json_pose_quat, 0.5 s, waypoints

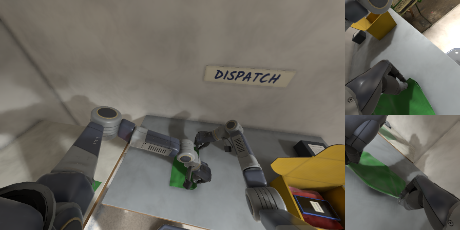R 550 -62 46, 0 17 -98, -1 98 17, 0, tips 15 38 125, 16 52 126, 6 45 63, -10 43 56, -22 42 51. L 363 -62 46, 0 18 -98, 0 98 18, 0, tips 15 -39 125, 16 -53 126, 6 -45 63, -10 -43 56, -22 -42 51. Base. Head 10 42. Camera 117 14 686, 73 13 -67, 17 -98 0
{"right": {"position": [0.550, -0.062, 0.046], "rotation": [0.001, -0.004, 0.996, 0.087], "gripper": 0.000, "thumb": [0.015, 0.038, 0.125], "index": [0.016, 0.052, 0.126], "middle": [0.006, 0.045, 0.063], "ring": [-0.010, 0.043, 0.056], "little": [-0.022, 0.042, 0.051]}, "left": {"position": [0.363, -0.062, 0.046], "rotation": [0.000, 0.001, -0.996, -0.092], "gripper": 0.000, "thumb": [0.015, -0.039, 0.125], "index": [0.016, -0.053, 0.126], "middle": [0.006, -0.045, 0.063], "ring": [-0.010, -0.043, 0.056], "little": [-0.022, -0.042, 0.051]}, "base": [0.000, 0.000, 0.000], "head": [0.175, 0.735]}

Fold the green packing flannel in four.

{"right": {"position": [0.550, -0.092, 0.026], "rotation": [-0.003, -0.004, 0.995, 0.099], "thumb": [0.016, 0.053, 0.120], "index": [0.019, 0.038, 0.121], "ring": [-0.010, 0.044, 0.055], "little": [-0.021, 0.042, 0.051]}, "left": {"position": [0.363, -0.092, 0.027], "rotation": [0.000, 0.000, -0.994, -0.105], "gripper": 0.001, "thumb": [0.016, -0.052, 0.121], "index": [0.019, -0.040, 0.121], "middle": [0.006, -0.044, 0.063], "ring": [-0.011, -0.043, 0.055], "little": [-0.021, -0.041, 0.051]}}
